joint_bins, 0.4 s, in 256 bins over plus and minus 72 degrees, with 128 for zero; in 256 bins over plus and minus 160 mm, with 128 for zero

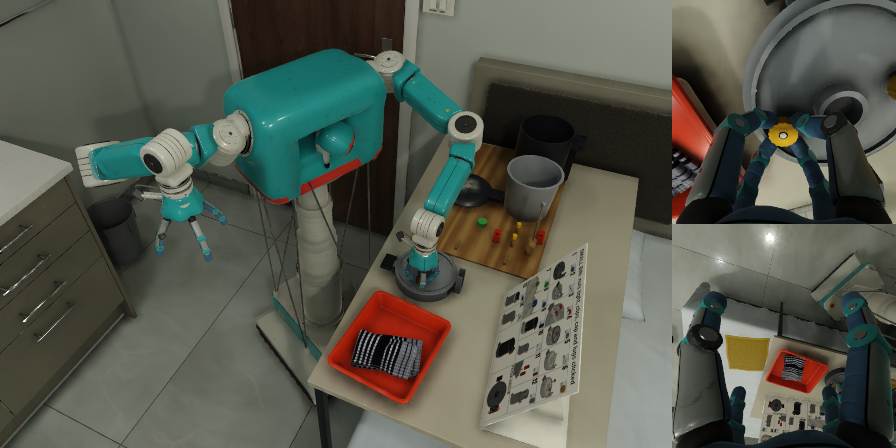R joints 54 105 -22 102 -66 115 114, 320 -495 450, 0 0 -100, 0 100 0, 126, tips 0 -73 123, 72 0 123, 0 72 123, -72 0 123. L joints 80 21 -92 74 -93 69 -150, 471 46 59, 0 0 -100, -77 64 0, 21, tips 0 17 123, 18 0 123, 0 -18 122, -17 0 122. Torso joints 496. Base. Camera 1149 -697 1239, -59 40 -70, 59 81 -3

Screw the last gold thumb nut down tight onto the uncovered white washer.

128 128 128 128 128 128 128 255 128 128 128 128 128 128 128 128 128 128 128 128 128 128 128 128 128 128 105 51 128 142 135 149 128 138 128 110 137 109 128 138 128 128 128 128
